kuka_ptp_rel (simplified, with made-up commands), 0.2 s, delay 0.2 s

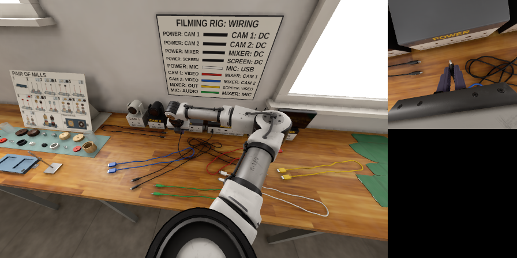R joints 36 98 -98 110 75 -75 76, 766 146 922, 35 -1 -94, 2 -100 2, 11. Torso joints 665. Base. Camera 251 10 1460, 71 8 -70, 12 -99 0

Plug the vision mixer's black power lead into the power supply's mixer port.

PTP_REL {A1 -0.17, A2 -0.24, A3 -0.16, A4 -0.42, A5 -0.16, A6 0.13, A7 -0.19}
GRIP(0.0)
